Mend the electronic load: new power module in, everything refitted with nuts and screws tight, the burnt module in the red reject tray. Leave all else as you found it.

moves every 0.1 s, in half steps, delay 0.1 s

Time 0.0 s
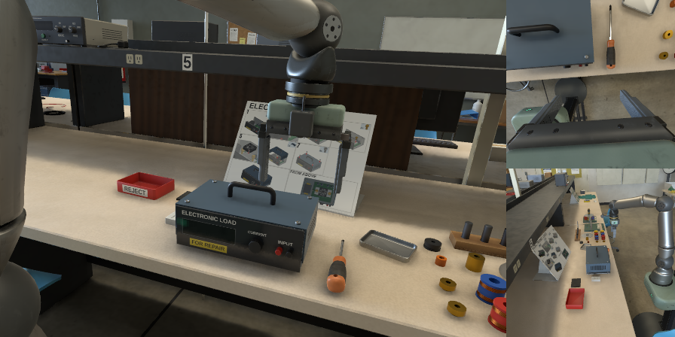C517 R521546378500600500595500469110e443475333

hold
R508500510510500497500
R520500523523500492500
R525502525526500493500
R521504521521500493500
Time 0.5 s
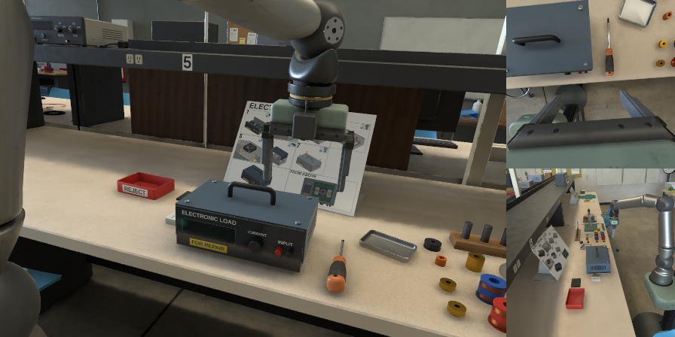C517 R524546381503599511595500469110e443475333

R514504513513500495500
hold
R500502500502500499500
hold
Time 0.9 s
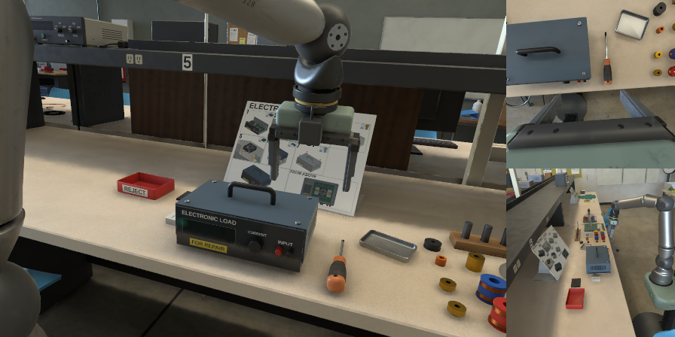C517 R526547383506598518595500469110e443475332

R500500500
B505500500
B516500500
B526500500
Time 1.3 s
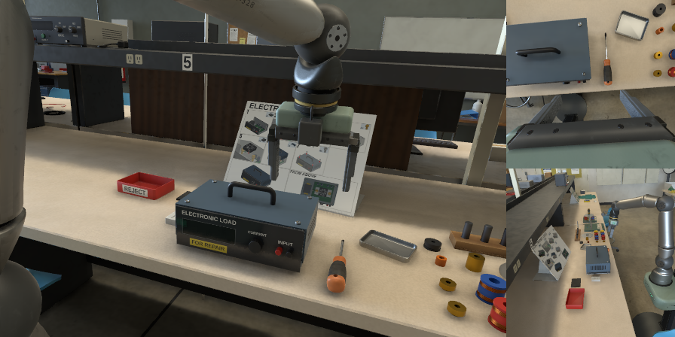C517 R526547384506598519595500469110e443475333

B526500500
B515500500
hold
hold
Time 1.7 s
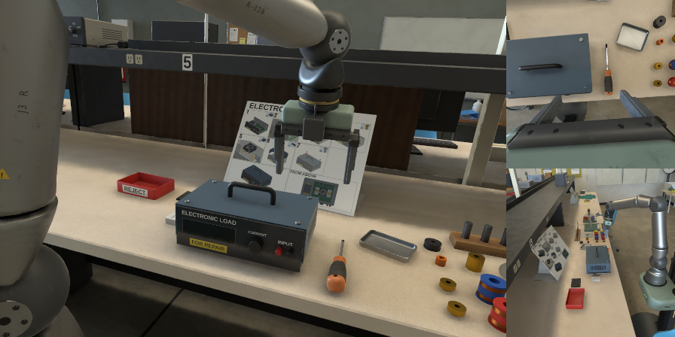C517 R529547393506598519595500469110e446475342

hold
hold
hold
R512520489508500498460
R527544478516502496460
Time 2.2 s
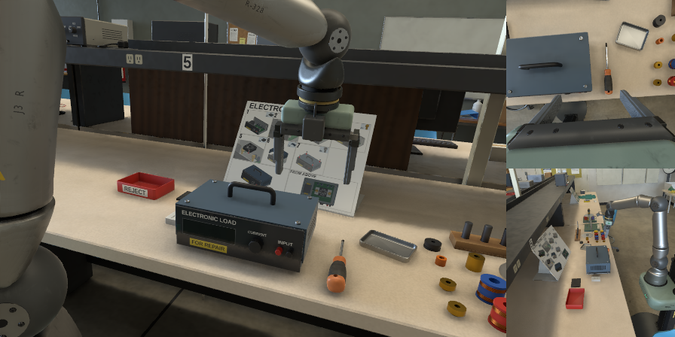C517 R529547392506598519595500469110e445475342

R539566467523502492460
R545578461528502489482
R547578458531502490500
R545572461527504492500
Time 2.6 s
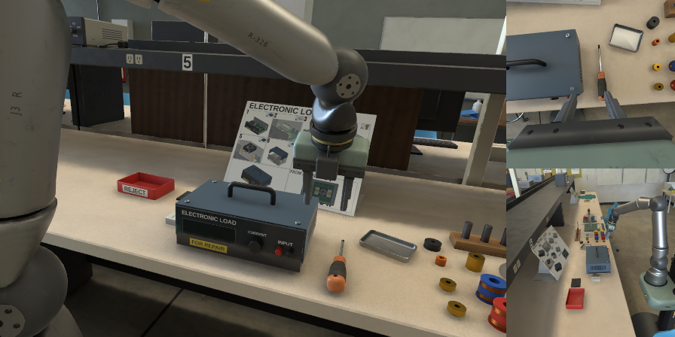C517 R536560386512593534595500468052e448475340

R534556470521504493500
R521536479513502495500
R510516490505500497500
hold
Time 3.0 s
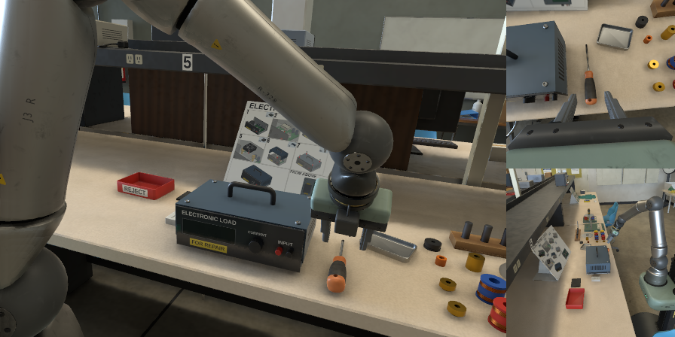C517 R544572379517586549594501466052e457477340

hold
hold
R499518507510500497500
R501540513519500494500
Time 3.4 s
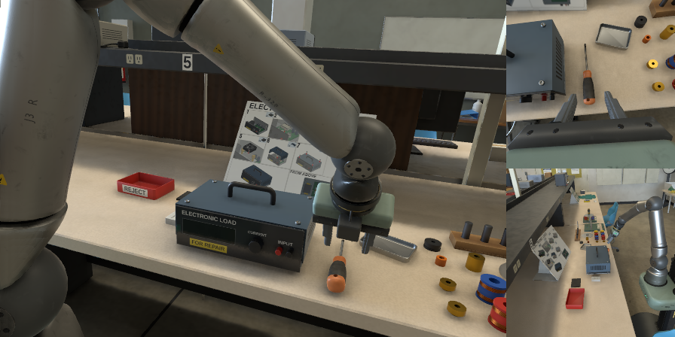C517 R545573379518585550594500467052e457477340

R504558516525500491500
R504564520526500490500
R505556518521502493500
R506542515513502495500
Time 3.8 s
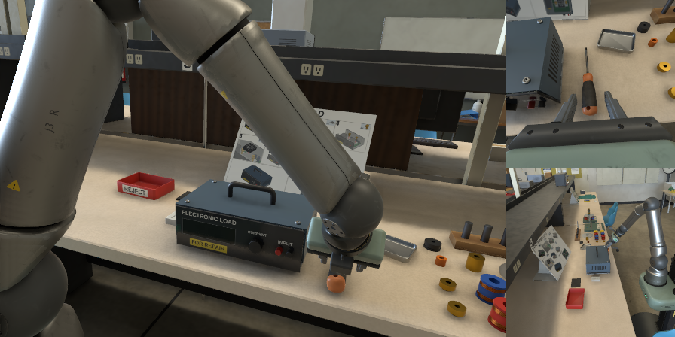C517 R545586383523573564594500466052e466480339

R504534516507500496500
R504530516
R503526514
R502520512
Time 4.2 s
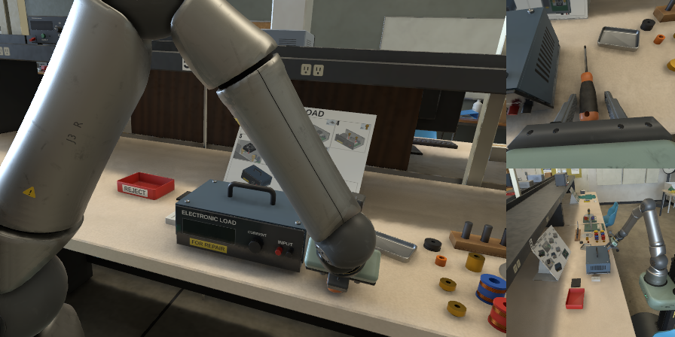C517 R546593387524570568594500466052e473483339

R502512508
hold
R502504503500500500460
R502504503500500500460
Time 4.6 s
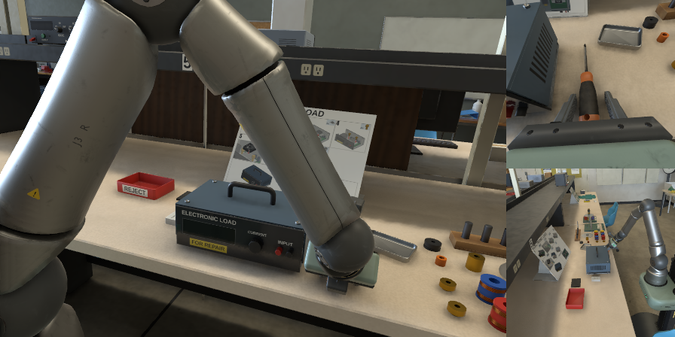C517 R547595388524570568594500466052e476484339

R501504502500500500460
R501504502500500500490
R501504502500500500490
R501504502500500500490
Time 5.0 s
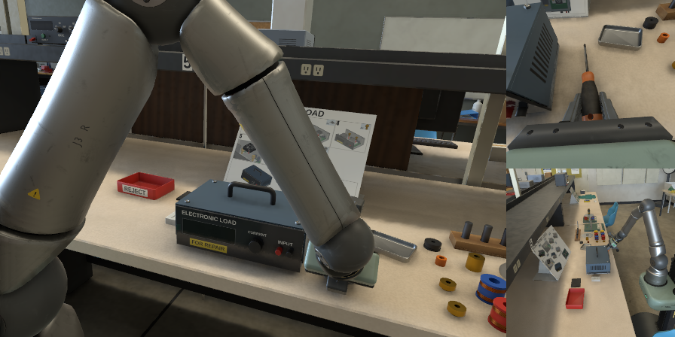C517 R547595388524569568594500466033e476484339

hold
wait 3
R503484501495502503500
R503462501489500504500
R498444501475498509500
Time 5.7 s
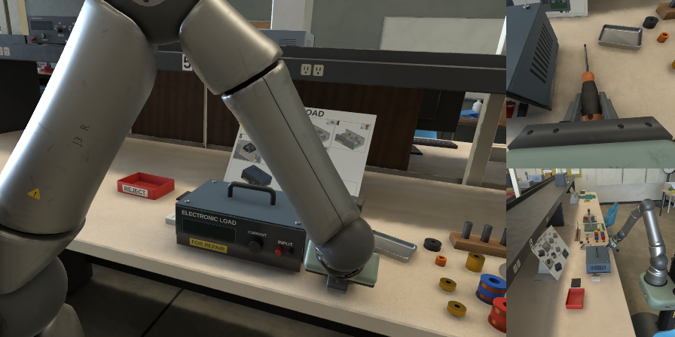C517 R547594388524571567594500466033e474484339

R498438497460500515500
R499434494452500517500
R498432492450500517500
R499436489448500518500
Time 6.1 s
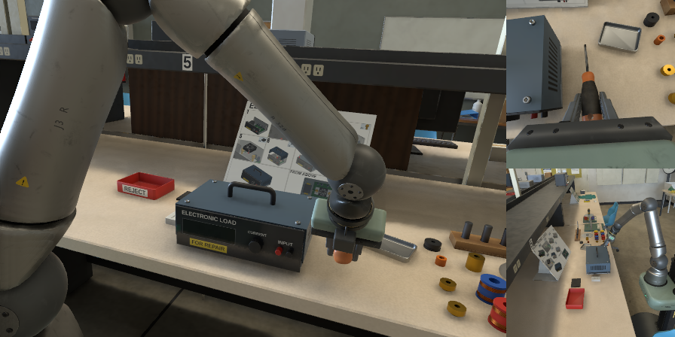C517 R546581387516587546594501467033e464479344

R499438489448500518500
R499442489448502518500
R498444492448502518500
R498450492449500519500
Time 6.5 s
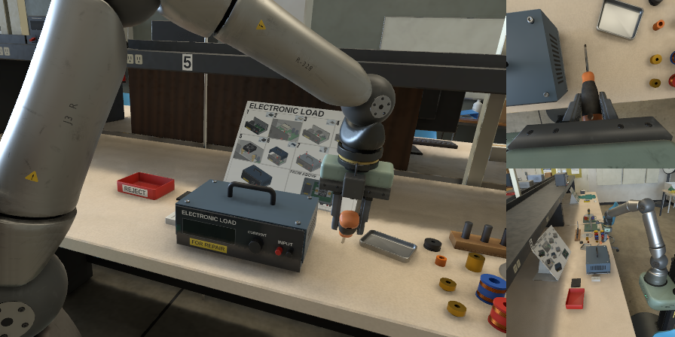C517 R546567385503599510594500466033e463480352

R499458494447500520500
R499466494447500520500
R498472497449500519500
R498484497451500518500
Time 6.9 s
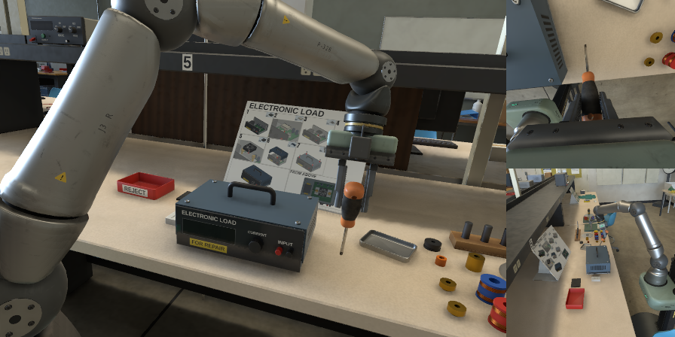C517 R546557384490595471594500466033e471487363

R499494498454500516500
R499502498464500513500
R497504499477500508500
R499510498489500504500
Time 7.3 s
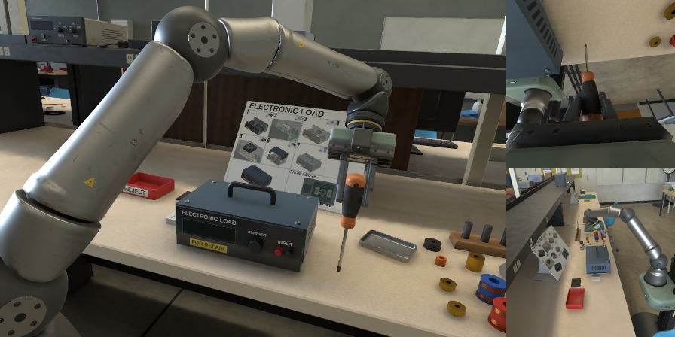C517 R545555383479579442594500466033e479496375

R499514498
R499510498
R500504500
hold
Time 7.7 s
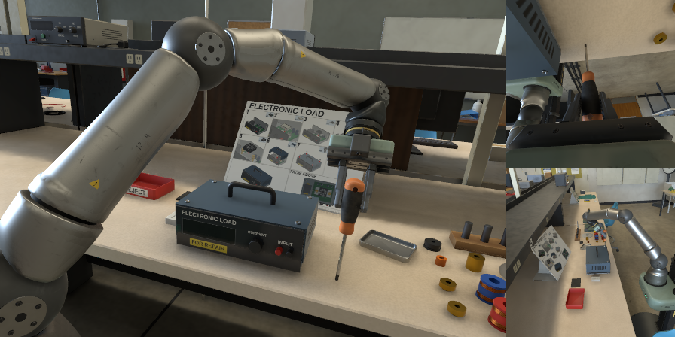C517 R545557383478575438594500466033e480498376

hold
R500502500500500500509
R500504500
R500506500
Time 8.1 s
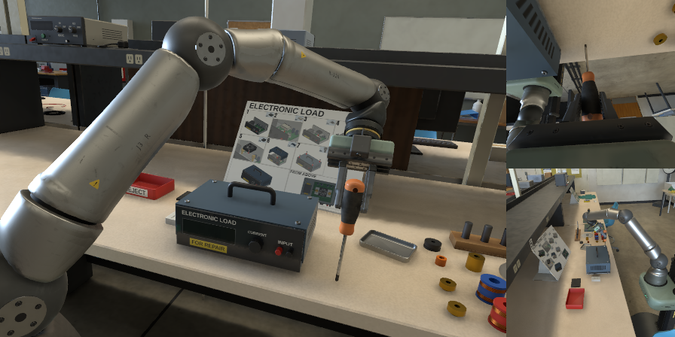C517 R545558383478576438594500466033e480498376

hold
R499504503511500496500
R499506503525500491500
R500506500531500490500
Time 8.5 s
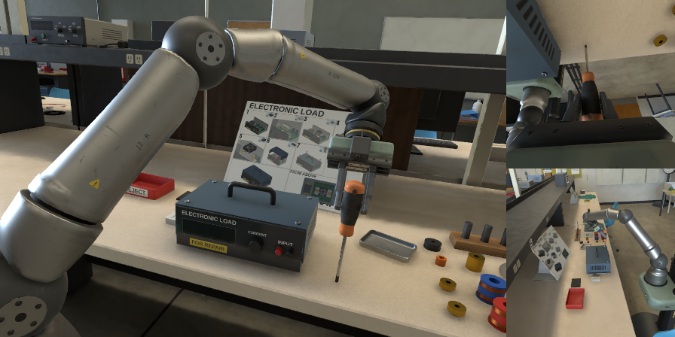C517 R545559383479578441594500466033e479497376

R503506501529500491500
R502506503529500491500
R499504503531500490500
R500504500530502488500
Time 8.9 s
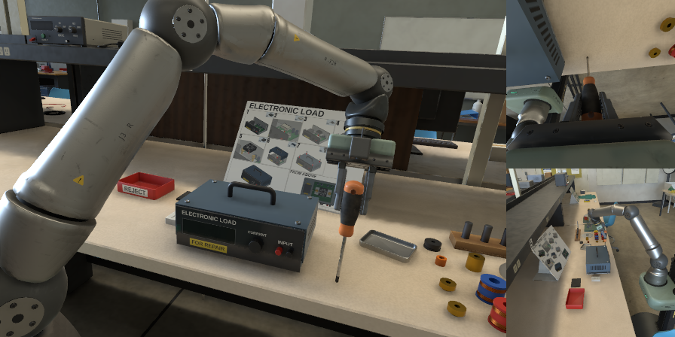C517 R545560384485590459594500466032e475490368

R501502502530500488500
R504502503530500488500
R503502501528500489500
R501504502528500489500
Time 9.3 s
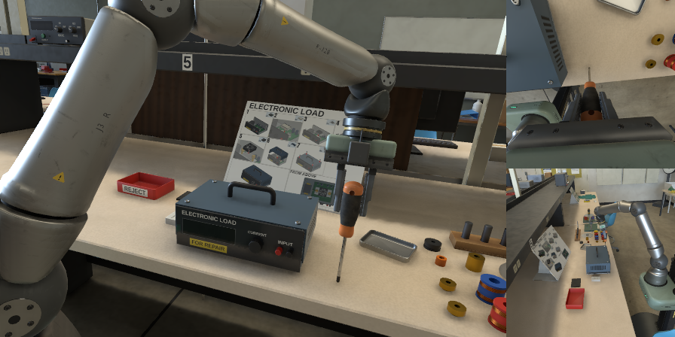C517 R546560384493598481594500466033e468484360

R502504503528500489500
R501502502518500492500
hold
R501502502500500500500
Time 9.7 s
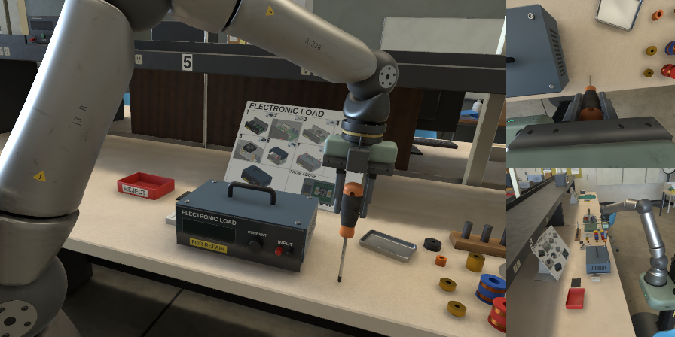C517 R546560384500600499594500466032e464481353

hold
hold
R504502503
R509504504
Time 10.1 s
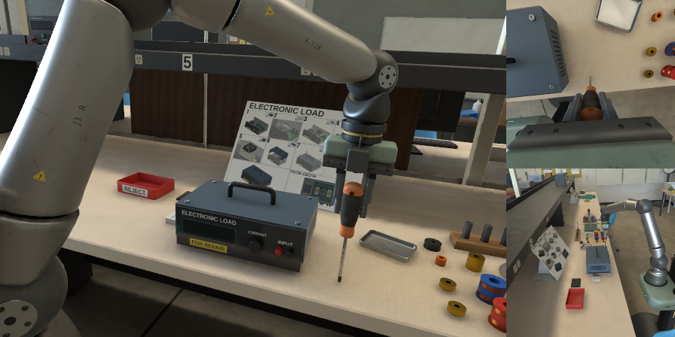C517 R546560385500600499594500466032e464481353

R513504507
R510504506
R506504503
hold
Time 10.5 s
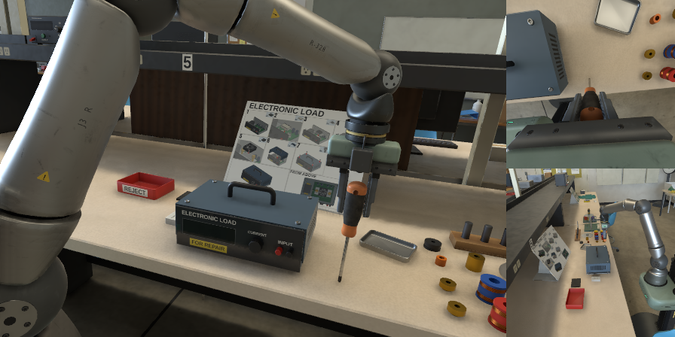C517 R548561386500600499594500466033e466482355

hold
R503480501500500500490
R503452501
R500422500500500500490
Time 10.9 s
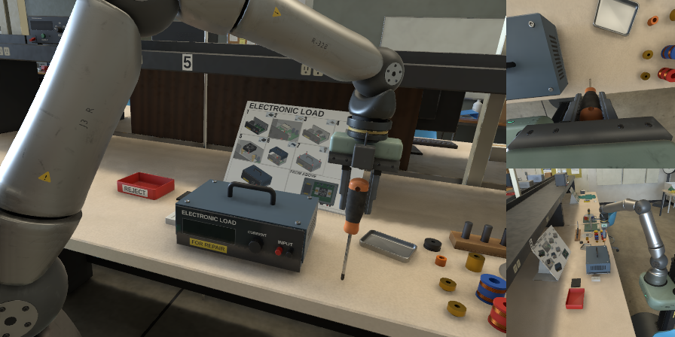C517 R548558386500600499594500466032e466482355

R498408501500502500490
R498406501500508500490
R497414502500518500500
R491438505500542500500
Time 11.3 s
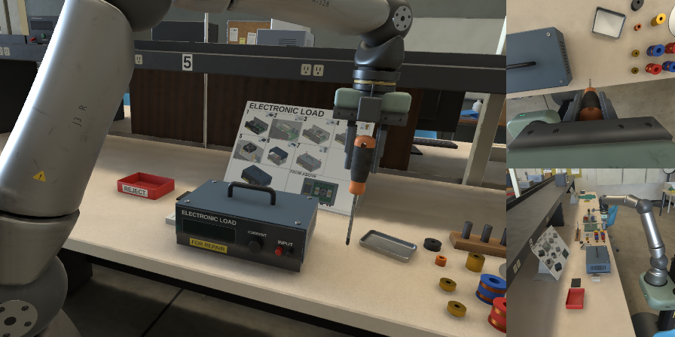C517 R548538386500600499592500462032e464481353

R486462508500566500500
R483480510500586500500
R483490510500596500500
R481494511500600500500
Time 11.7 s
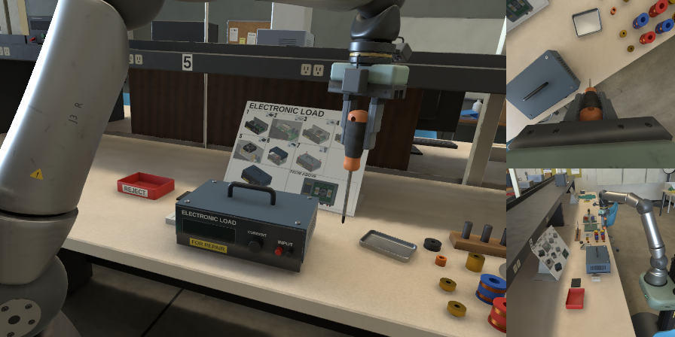C517 R545531388500600500559500419032e462480354

R479494512500602500500
R479494512500602500500
R481494511500602500500
R481494511500602500500
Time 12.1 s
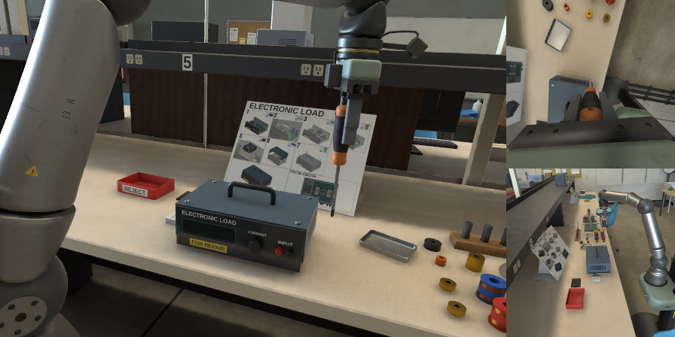C517 R540529390500600500486500401032e458479355

R478496510500602500500
R478498510500602500500
R481498511500602500500
R481498511500602500500
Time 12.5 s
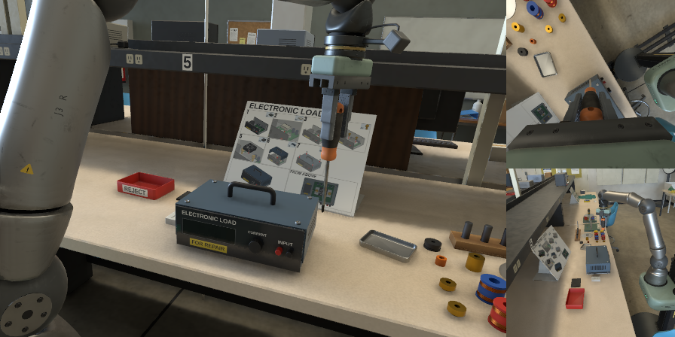C517 R536529393500600500421500439032e454478355

R481500511500602500500
R479500512500602500500
R481500511500602500500
R481498511499596498500
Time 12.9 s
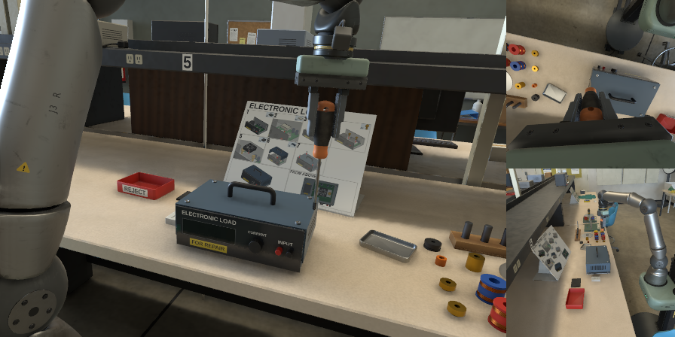C517 R531529395499600500401499512032e451478355

R483500510499586498500
R488500507500564500500
R493500504500540500500
R497500502500520500500
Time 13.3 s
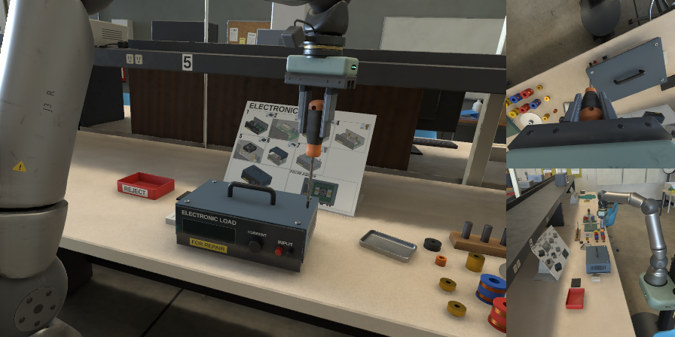C517 R528529397500600500423500563032e449477355

hold
hold
R488496495500500500500
R477494492
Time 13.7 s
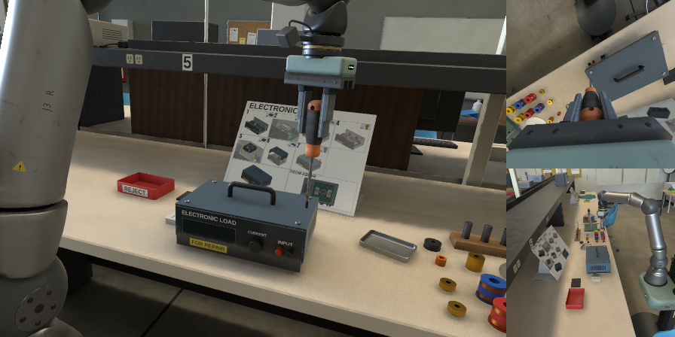C517 R528529397500600500426500568032e448477355

R476494493
R482498496
R489500497
hold
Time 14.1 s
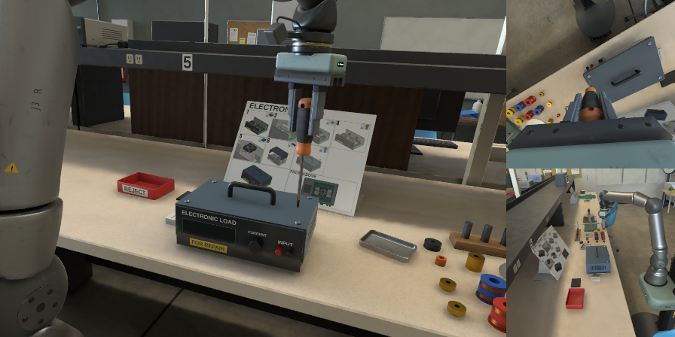C517 R523528395500600500426500568032e445476351

hold
hold
R507498496
R513498495
R510500497
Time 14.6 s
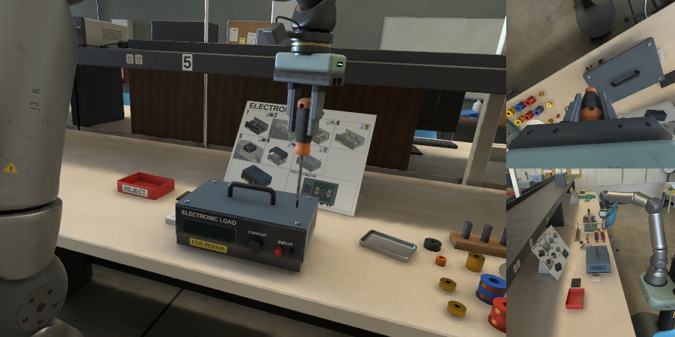C517 R523528395500600500426500568032e445476351

hold
hold
R500514500502500499500
R500526500
